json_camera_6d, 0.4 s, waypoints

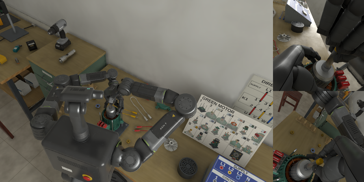R -152 66 1201, -5 66 75, -81 -47 36, 0, tips 15 38 123, 16 60 125, 6 45 62, -10 42 56, -22 42 51. L -153 112 1262, -43 90 -5, -87 -40 29, 73, tips 15 -3 124, 24 -90 126, 6 -91 126, -10 -41 66, -22 -39 59. Base. Camera 1225, 5 -66 -75
{"right": {"position": [-0.152, 0.066, 1.201], "rotation": [-0.590, 0.584, -0.557, -0.806, -0.472, 0.358], "gripper": 0.000, "thumb": [0.015, 0.038, 0.123], "index": [0.016, 0.060, 0.125], "middle": [0.006, 0.045, 0.062], "ring": [-0.010, 0.042, 0.056], "little": [-0.022, 0.042, 0.051]}, "left": {"position": [-0.153, 0.112, 1.262], "rotation": [-0.243, -0.174, -0.954, -0.870, -0.395, 0.294], "gripper": 0.073, "thumb": [0.015, -0.003, 0.124], "index": [0.024, -0.090, 0.126], "middle": [0.006, -0.091, 0.126], "ring": [-0.010, -0.041, 0.066], "little": [-0.022, -0.039, 0.059]}, "base": [0.000, 0.000, 0.000]}

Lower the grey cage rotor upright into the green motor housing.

{"right": {"position": [-0.151, 0.064, 1.198], "rotation": [-0.590, 0.584, -0.557, -0.805, -0.472, 0.359], "gripper": 0.000, "thumb": [0.021, 0.079, 0.098], "index": [0.027, 0.015, 0.094], "middle": [0.006, 0.045, 0.062], "ring": [-0.011, 0.043, 0.056], "little": [-0.022, 0.042, 0.051]}, "left": {"position": [-0.135, 0.066, 1.258], "rotation": [-0.244, -0.173, -0.954, -0.870, -0.396, 0.294], "gripper": 0.072, "thumb": [0.015, -0.003, 0.124], "index": [0.024, -0.091, 0.126], "middle": [0.006, -0.091, 0.126], "ring": [-0.010, -0.041, 0.066], "little": [-0.021, -0.039, 0.059]}, "base": [0.000, 0.000, 0.000]}
